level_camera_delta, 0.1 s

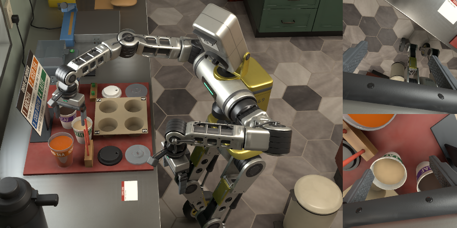R -359 1318 1312, -4 100 -7, -94 -1 33, 100. L 39 1210 950, 0 100 0, -40 0 92, 110. Base. Camera 1461, 2 70 71, 100 -3 0

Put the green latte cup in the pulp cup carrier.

R518504505505472498500 L500500500 B500500500
